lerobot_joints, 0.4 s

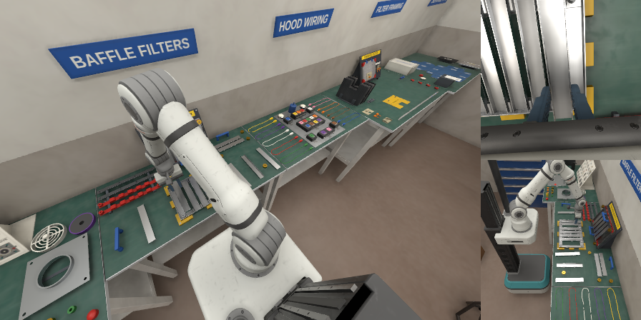R joints -17 39 113 3 32 15, 507 145 67, -8 0 -100, 1 100 0, 29. Torso joints 543. Base. Camera -13 107 769, 53 -36 -77, -56 -83 0
{"j1.pos": -17.2, "j2.pos": 39.0, "j3.pos": 113.2, "j4.pos": 2.8, "j5.pos": 32.2, "j6.pos": 15.1, "grip.pos": 27, "t1.pos": 542.7, "forward.pos": 0.0, "left.pos": 0.0, "turn_left.pos": 0.0}

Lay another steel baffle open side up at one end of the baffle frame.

{"j1.pos": -17.2, "j2.pos": 39.7, "j3.pos": 113.1, "j4.pos": 2.7, "j5.pos": 31.6, "j6.pos": 15.1, "grip.pos": 22, "t1.pos": 542.6, "forward.pos": 0.0, "left.pos": 0.0, "turn_left.pos": 0.0}
